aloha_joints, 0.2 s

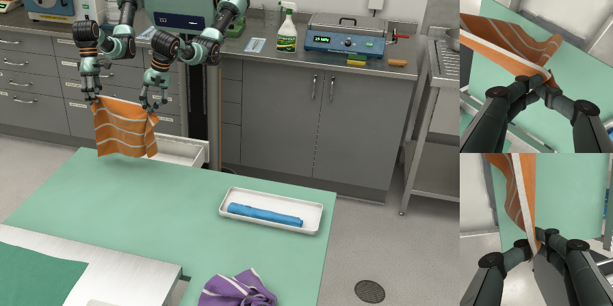R joints 52 -12 74 -1 -106 6, 687 -105 1104, 32 16 -93, 94 0 33, 0, tips 0 -4 145, 12 1 146, -12 4 148. L joints 61 -8 58 11 -110 -55, 686 107 1105, 13 -26 -96, -39 87 -29, 0, tips 0 7 143, 12 0 146, -12 -2 145. Torso joints 780. Base. Camera 2018 777 1884, -80 -23 -55, -28 96 1
[1.068, -0.139, 1.012, 0.186, -1.913, -0.955, 0.00, 0.000, 0.007, 0.143, 0.012, 0.000, 0.146, -0.012, -0.002, 0.145, 0.911, -0.215, 1.287, -0.016, -1.852, 0.108, 0.00, 0.000, -0.004, 0.145, 0.012, 0.001, 0.146, -0.012, 0.004, 0.148, 0.780, 0.000, 0.000, 0.000]

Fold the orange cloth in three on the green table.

[1.006, -0.139, 1.068, 0.184, -1.874, -0.969, 0.00, 0.000, -0.013, 0.131, 0.012, 0.019, 0.135, -0.012, 0.014, 0.136, 0.885, -0.207, 1.279, -0.002, -1.826, 0.108, 0.00, 0.000, 0.021, 0.129, 0.012, -0.017, 0.135, -0.012, -0.019, 0.135, 0.780, 0.000, 0.000, 0.000]
